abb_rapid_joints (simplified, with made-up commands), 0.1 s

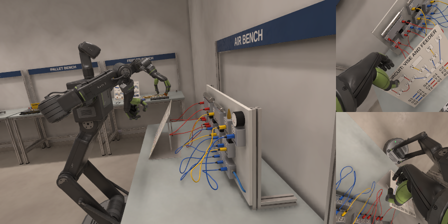R joints 90 88 -67 116 112 -96 -152, 375 -364 321, 67 28 -69, -73 11 -67, 15, tips 17 26 107, 17 68 108, 6 44 74, -10 40 66, -21 39 60. L joints 116 38 -96 113 -97 72 -121, 462 69 351, -2 1 -100, -94 34 2, 44, tips 15 -17 125, 21 -77 125, 4 -77 125, -13 -77 121, -28 -79 109. Torso joints 460. Base. Camera 499 -1271 554, -1 97 -25, 99 -2 -11
T_ROB_R: MoveAbsJ [89.6,87.8,-66.8,116.4,112.2,-96.5,-152.2], v10, fine, tool0;
T_ROB_R: g_MoveTo 14.5;
T_ROB_R: Set_thumb [17.2,26.2,106.5];
T_ROB_R: Set_index [17.2,67.8,107.7];
T_ROB_R: Set_middle [6.4,43.5,74.4];
T_ROB_R: Set_ring [-9.5,40.1,65.9];
T_ROB_R: Set_little [-21.2,39.1,59.7];
T_ROB_L: MoveAbsJ [116.3,37.6,-95.5,113.3,-97.0,71.9,-120.6], v10, fine, tool0;
T_ROB_L: g_MoveTo 44.3;
T_ROB_L: Set_thumb [15.1,-17.5,124.6];
T_ROB_L: Set_index [20.9,-76.6,125.0];
T_ROB_L: Set_middle [4.0,-76.8,125.1];
T_ROB_L: Set_ring [-12.5,-76.9,121.4];
T_ROB_L: Set_little [-27.9,-79.0,108.9];
Set_torso [459.6];
Set_base [0.0,0.0,0.0];

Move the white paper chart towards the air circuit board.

T_ROB_R: MoveAbsJ [89.5,87.8,-66.8,116.2,112.1,-96.5,-152.3], v10, fine, tool0;
T_ROB_R: g_MoveTo 14.8;
T_ROB_R: Set_thumb [17.1,26.0,106.7];
T_ROB_R: Set_index [17.4,67.9,107.8];
T_ROB_R: Set_middle [6.4,43.6,74.5];
T_ROB_R: Set_ring [-9.6,40.0,65.9];
T_ROB_R: Set_little [-20.9,39.1,59.8];
T_ROB_L: MoveAbsJ [118.4,46.7,-93.9,120.1,-93.8,74.3,-123.5], v400, fine, tool0;
T_ROB_L: g_MoveTo 44.8;
T_ROB_L: Set_thumb [15.5,-17.0,123.8];
T_ROB_L: Set_index [21.3,-76.2,124.9];
T_ROB_L: Set_middle [4.0,-77.0,125.1];
T_ROB_L: Set_ring [-13.1,-76.5,121.7];
Set_base [0.1,0.1,0.0];
